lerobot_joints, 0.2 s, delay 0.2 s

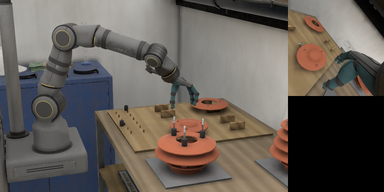R joints 24 12 -7 94 34 47 -57, 509 -172 155, 3 0 -100, 99 14 3, 68, tips 13 -1 105, 20 80 106, 5 80 106. Torso joints 472. Base. Camera -35 -1578 628, 26 92 -28, 96 -28 -1
{"j1.pos": 24.0, "j2.pos": 12.0, "j3.pos": -7.3, "j4.pos": 94.0, "j5.pos": 34.0, "j6.pos": 47.4, "j7.pos": -56.5, "grip.pos": 85, "thumb_x.pos": 12.7, "thumb_y.pos": -1.1, "thumb_z.pos": 104.5, "index_x.pos": 20.0, "index_y.pos": 79.6, "index_z.pos": 105.5, "middle_x.pos": 5.0, "middle_y.pos": 79.9, "middle_z.pos": 105.6, "t1.pos": 472.4, "forward.pos": 0.0, "left.pos": 0.0, "turn_left.pos": 0.0}

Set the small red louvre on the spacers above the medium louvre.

{"j1.pos": 10.0, "j2.pos": 16.0, "j3.pos": -3.8, "j4.pos": 93.4, "j5.pos": 24.9, "j6.pos": 35.1, "j7.pos": -36.4, "grip.pos": 85, "thumb_x.pos": 13.1, "thumb_y.pos": -1.0, "thumb_z.pos": 104.4, "index_x.pos": 20.0, "index_y.pos": 79.8, "index_z.pos": 105.5, "middle_x.pos": 5.0, "middle_y.pos": 80.1, "middle_z.pos": 105.6, "t1.pos": 472.4, "forward.pos": -0.1, "left.pos": 0.1, "turn_left.pos": 0.0}
